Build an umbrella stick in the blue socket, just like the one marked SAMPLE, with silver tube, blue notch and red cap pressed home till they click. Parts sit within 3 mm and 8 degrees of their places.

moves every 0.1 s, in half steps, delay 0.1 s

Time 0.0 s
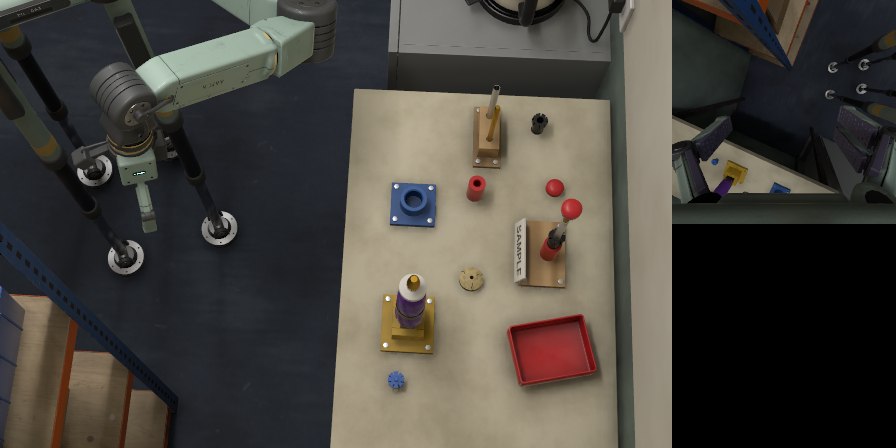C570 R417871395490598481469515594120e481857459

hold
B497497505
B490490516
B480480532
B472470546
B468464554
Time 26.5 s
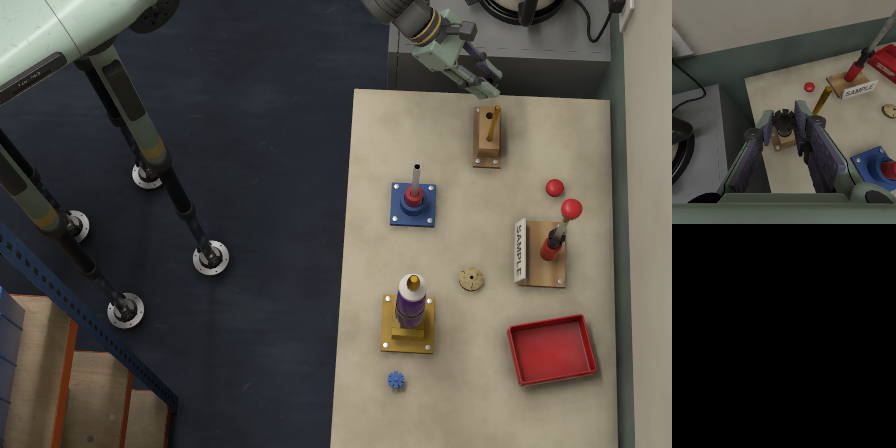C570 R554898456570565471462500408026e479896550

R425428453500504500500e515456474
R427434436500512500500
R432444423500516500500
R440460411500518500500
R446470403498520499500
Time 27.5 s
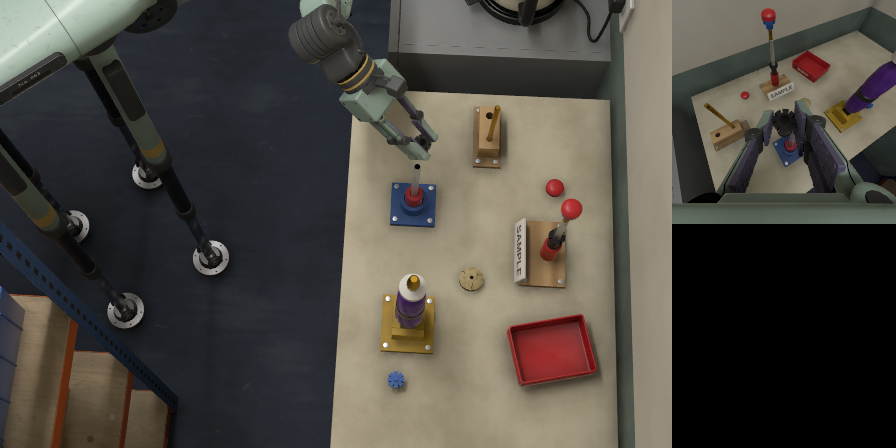C570 R525880418563564457443500418026e489877528

R495510484
hold
hold
hold
R500506500502500501500
R499512502
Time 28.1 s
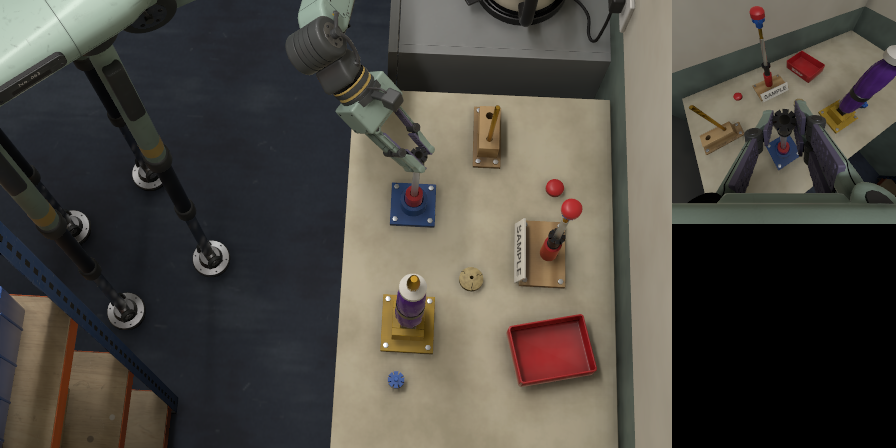C570 R524881414562564455442499418026e490879524

R499514502
R499514502
R500516500
R500516500
R500510500
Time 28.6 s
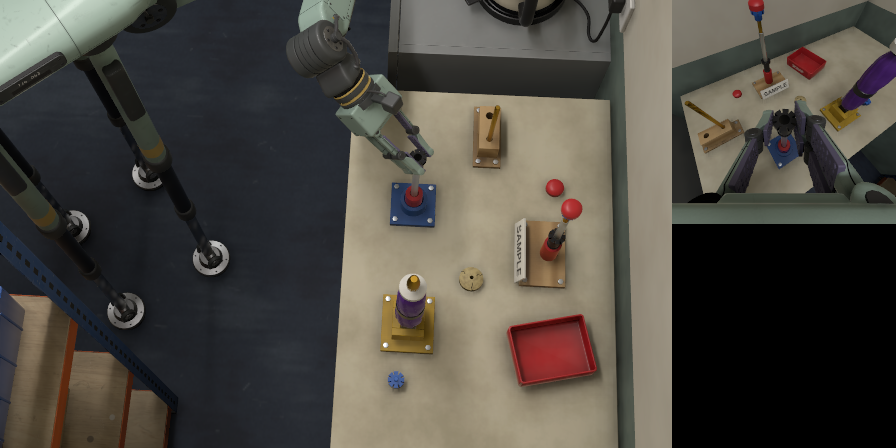C570 R524885415562565456442500418026e490880525

R500504500
hold
hold
R500520500
R500544500
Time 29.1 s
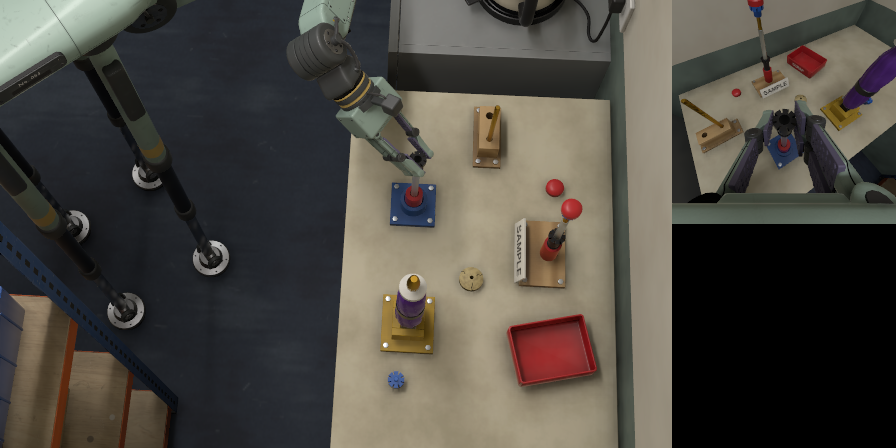C570 R524887415562565456442500418026e490881525

R500568500
R500574500
R500578500
R500578500
R500562500
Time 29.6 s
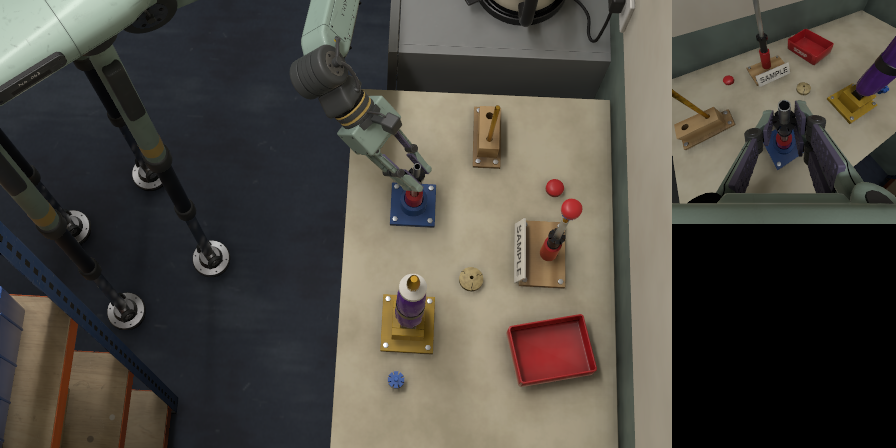C570 R524904415562564456442500418026e490890528

R500546500
R500532500
R498522499
R500510500
hold
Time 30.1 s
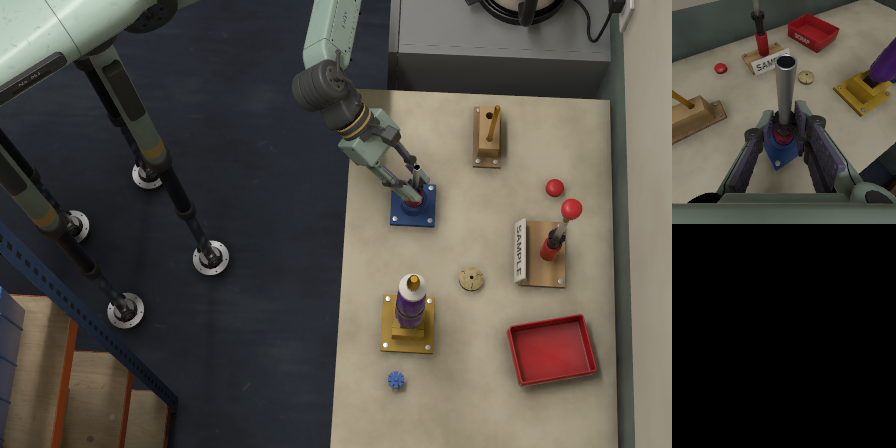C570 R524914414562564456442500418026e490896529

R500502500502500501500
hold
hold
R500502500500500500521
hold
